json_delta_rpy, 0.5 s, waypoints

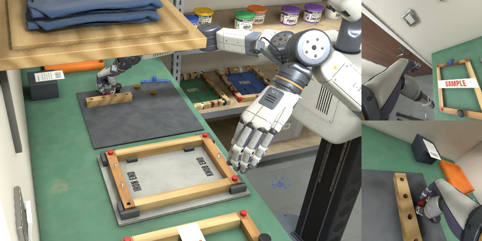R 553 -700 27, 0 0 -100, 61 -79 0, 11, tips 15 28 124, 15 65 125, 6 44 74, -10 40 66, -22 39 60. L 612 254 412, 0 0 -100, -97 -24 0, 96, tips 15 12 123, 21 -106 124, 4 -106 125, -13 -107 122, -28 -104 102. Base. Camera 1096 750 924, -44 -70 -56, -86 50 5

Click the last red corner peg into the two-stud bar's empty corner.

{"right": {"position": {"x": 0.0, "y": 0.2, "z": -3.9}, "rotation": {"roll": 0.0, "pitch": -0.1, "yaw": 0.0}, "grip": 0.06, "thumb": {"thumb_x": 0.0, "thumb_y": 4.0, "thumb_z": 0.0}, "index": {"index_x": 0.0, "index_y": -3.0, "index_z": 0.0}, "middle": {"middle_x": -0.1, "middle_y": -0.1, "middle_z": 0.0}, "ring": {"ring_x": 0.1, "ring_y": 0.2, "ring_z": -0.7}, "little": {"little_x": 0.1, "little_y": 0.0, "little_z": 0.1}}, "left": {"position": {"x": -0.2, "y": 0.2, "z": 0.1}}}
